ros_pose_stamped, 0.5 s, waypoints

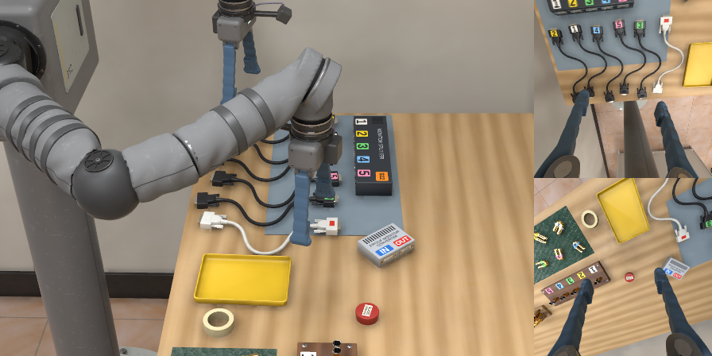R 569 -332 219, 1 -1 -100, 27 96 -1, 116. L 412 52 240, 0 0 -100, -23 -97 0, 124. Camera 615 -1482 1126, -8 81 -59, 100 8 -4
right_pose: {position: {x: 0.5695, y: -0.3319, z: 0.2194}, orientation: {x: 0.138, y: 0.990, z: -0.003, w: 0.004}}
right_gripper: {position: 0.1160}
left_pose: {position: {x: 0.4124, y: 0.0524, z: 0.2395}, orientation: {x: -0.993, y: 0.117, z: 0.000, w: 0.000}}
left_gripper: {position: 0.1240}

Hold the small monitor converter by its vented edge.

right_pose: {position: {x: 0.6587, y: -0.1909, z: 0.1042}, orientation: {x: 0.361, y: 0.929, z: -0.039, w: 0.071}}
left_pose: {position: {x: 0.4124, y: 0.0526, z: 0.2394}, orientation: {x: -0.993, y: 0.117, z: 0.000, w: 0.000}}
